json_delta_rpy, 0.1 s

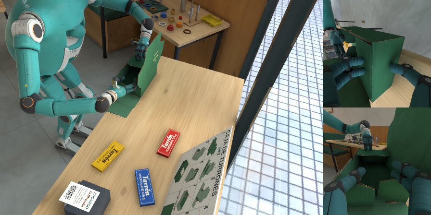R 502 -107 84, 12 99 -7, 99 -11 13, 55, tips 0 -34 145, 12 39 146, -12 38 147. L 481 95 56, 13 -78 -62, 1 62 -78, 47, tips 0 32 130, 12 -32 131, -12 -31 131. Base. Camera 932 -1085 959, -17 69 -70, 94 33 10

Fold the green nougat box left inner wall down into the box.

{"right": {"grip": 0.49}, "left": {"position": {"x": 0.1, "y": -0.7, "z": -3.0}, "rotation": {"roll": 4.4, "pitch": -0.1, "yaw": 0.0}, "grip": 0.35, "index": {"index_x": 0.0, "index_y": 1.0, "index_z": 0.1}}}
